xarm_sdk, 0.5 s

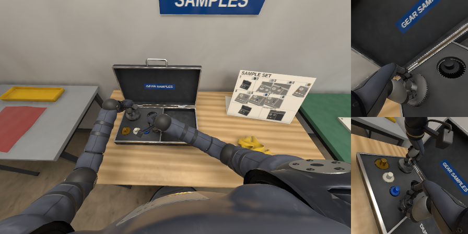R 489 30 82, 3 1 -100, 94 35 3, 23, tips 15 26 124, 25 63 126, 6 64 125, -10 43 56, -22 42 51. L 642 158 75, 4 -1 -100, -97 24 -4, 20, tips 15 -28 124, 25 -63 125, 7 -63 126, -10 -43 56, -22 -42 51. Base. Head -13 54. Camera 123 -15 682, 57 -13 -81, -22 -98 0
right.set_servo_cartesian([489.1, 29.9, 82.0, 178.2, 0.0, 110.3])
right.set_gripper_position(199)
right.move_thumb(15.4, 26.0, 124.3)
right.move_index(25.4, 63.4, 125.9)
right.move_middle(6.4, 63.6, 125.0)
right.move_ring(-10.0, 43.3, 55.7)
right.move_little(-21.8, 41.6, 50.6)
left.set_servo_cartesian([642.1, 157.9, 75.0, -177.9, 0.1, -104.0])
left.set_gripper_position(175)
left.move_thumb(15.3, -28.3, 124.4)
left.move_index(24.6, -62.7, 125.5)
left.move_middle(6.7, -63.5, 125.8)
left.move_ring(-10.1, -43.3, 55.9)
left.move_little(-21.8, -41.7, 51.0)
base.move(0.0, 0.0, 0.0)
head.move(-12.5, 54.5)

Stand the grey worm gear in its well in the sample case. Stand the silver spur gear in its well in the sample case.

right.set_servo_cartesian([489.2, 30.3, 77.2, 178.0, -0.1, 110.3])
right.set_gripper_position(66)
right.move_thumb(20.4, 60.1, 111.2)
right.move_index(21.1, 43.9, 118.4)
right.move_middle(5.2, 49.5, 118.6)
right.move_ring(-9.9, 42.8, 55.6)
right.move_little(-21.3, 41.2, 51.3)
left.set_servo_cartesian([641.2, 157.5, 78.0, -177.8, 0.1, -104.0])
left.set_gripper_position(39)
left.move_thumb(17.0, -49.7, 117.7)
left.move_index(22.5, -52.5, 122.3)
left.move_middle(5.6, -52.3, 121.2)
left.move_ring(-10.1, -43.0, 55.8)
left.move_little(-21.4, -41.6, 51.2)
